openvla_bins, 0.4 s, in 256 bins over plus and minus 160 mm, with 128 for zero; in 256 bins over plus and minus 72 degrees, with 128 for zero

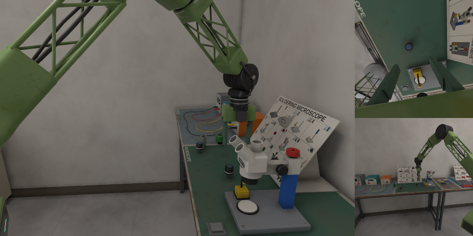R 217 89 849, 2 96 29, 100 -3 4, 73. Base. Camera 498, -2 -96 -29

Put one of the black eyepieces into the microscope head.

118 176 157 128 129 128 178 128 128 128
